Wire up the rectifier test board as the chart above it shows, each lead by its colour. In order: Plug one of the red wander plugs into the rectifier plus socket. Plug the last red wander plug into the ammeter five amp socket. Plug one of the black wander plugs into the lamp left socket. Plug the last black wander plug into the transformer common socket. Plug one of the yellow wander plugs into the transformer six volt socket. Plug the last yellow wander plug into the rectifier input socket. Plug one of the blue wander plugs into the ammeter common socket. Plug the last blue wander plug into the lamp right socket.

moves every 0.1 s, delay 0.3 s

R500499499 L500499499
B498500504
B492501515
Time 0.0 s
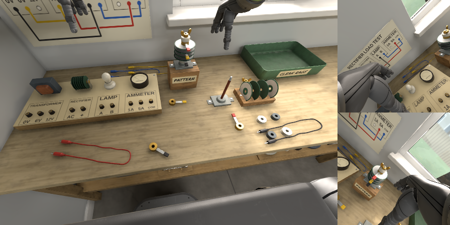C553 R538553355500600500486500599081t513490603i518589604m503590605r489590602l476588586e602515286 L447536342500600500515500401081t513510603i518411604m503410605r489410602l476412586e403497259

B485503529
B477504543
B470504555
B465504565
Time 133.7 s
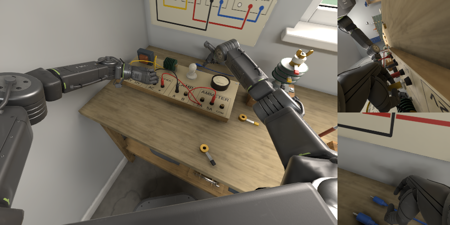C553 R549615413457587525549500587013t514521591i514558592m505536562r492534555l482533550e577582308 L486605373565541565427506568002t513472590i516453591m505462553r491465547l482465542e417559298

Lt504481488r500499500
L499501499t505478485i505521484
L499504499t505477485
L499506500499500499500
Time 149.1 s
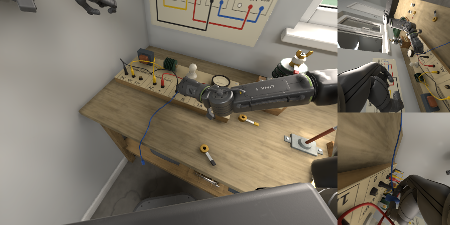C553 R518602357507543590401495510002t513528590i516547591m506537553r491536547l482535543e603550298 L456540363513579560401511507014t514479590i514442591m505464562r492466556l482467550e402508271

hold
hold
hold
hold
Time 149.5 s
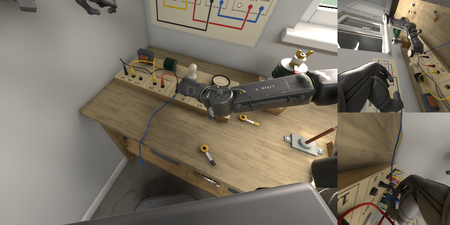C553 R518602357507543590401495510002t513528590i516547591m506537553r491536547l482535543e603550298 L456540363513579560401511507014t514479590i514442591m505464562r492466556l482467550e402508271

hold
R500498499 L500498499
R500494499e499495501 L500495499e502497502
R500488499e499489501 L500489499e501491502
R500481499e499482501 L500481498e501484502
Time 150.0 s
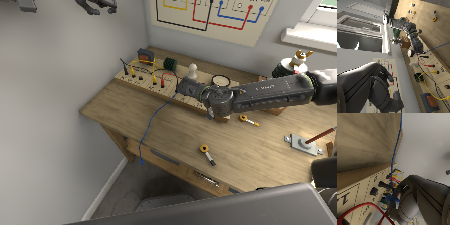C553 R518602357507543590401495510002t513528590i516547591m506537553r491536547l482535543e603549298 L456540363513579560401511507014t514479590i514442591m505464562r492466556l482467550e402508271

R500475499e499476501 L500474498e501478502
R500469499e500472500 L500469498e502474502
R500468499e500471500 L500468499e502473502
R500470499e500472500 L500470499e502473502
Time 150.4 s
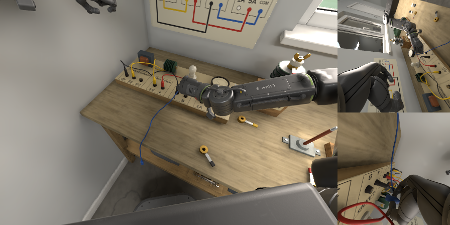C553 R518601357507543590401495510002t513528590i516547591m506537553r491536547l482535543e603549298 L456539363513579560401511507014t514479590i514442591m505464562r492466556l482467550e402508271

R500472499e499473501 L500472499e501474502
R500472499e499473501 L500472499e501474502
R500472499e499473501 L500472498e501474502
R500473499e499474501 L500473498e501474502
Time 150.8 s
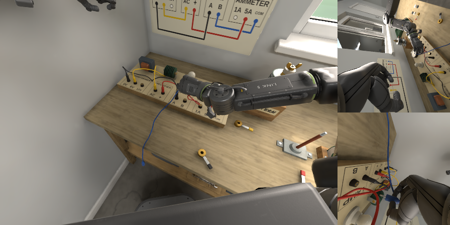C553 R518600357507543590401495510002t513528590i516547591m506537553r491536547l482535543e603548298 L456538363513579560401511507014t514479590i514442591m505464562r492466556l482467550e402508271

R500473499e499474501 L500473498e501474502
R500472499e499473501 L500472499e501474502
R500473499e499473501 L500473499e501474502
R500473499e499474501 L500474499e501475502
